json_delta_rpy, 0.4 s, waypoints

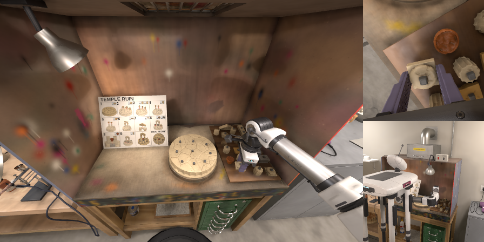R 575 -289 931, -1 0 -100, 97 -26 -1, 39. Base. Head -2 36. Camera 257 -4 1426, 80 -3 -59, -4 -100 0

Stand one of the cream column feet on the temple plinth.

{"arm": {"position": {"x": 33.3, "y": 68.8, "z": 36.6}, "rotation": {"roll": 0.3, "pitch": -0.1, "yaw": 28.9}, "grip": 0.26}}
